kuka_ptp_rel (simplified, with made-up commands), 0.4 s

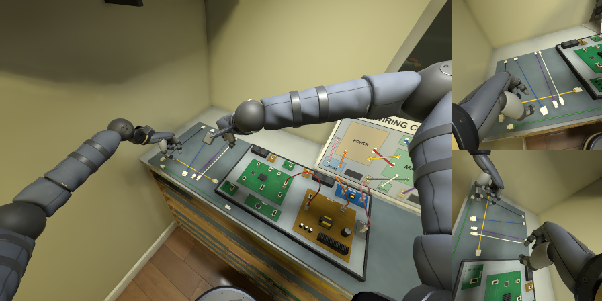R joints 108 32 -112 112 54 -59 69, 564 -65 224, 16 -11 -98, 91 39 11, 12, tips 15 28 125, 15 66 126, 6 43 74, -10 40 66, -21 39 59. L joints 57 36 -56 73 86 -58 -1, 631 140 113, -21 -35 -91, -86 52 1, 14, tips 15 -26 125, 15 -67 125, 6 -44 74, -10 -40 66, -22 -39 60. Torso joints 792. Base. Camera 131 -9 625, 70 -8 -71, -11 -99 0

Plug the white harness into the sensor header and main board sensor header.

R: PTP_REL {A1 -3.13, A2 -2.61, A3 -3.18, A4 -6.06, A5 -6.13, A6 2.68, A7 -5.57}
R: GRIP(12.0)
L: PTP_REL {A1 -0.22, A2 -2.68, A3 0.55, A4 -4.13, A5 2.57, A6 -0.88, A7 -3.92}
L: GRIP(13.8)
SET_base({forward 0.0, left 0.0, turn_left -0.04})
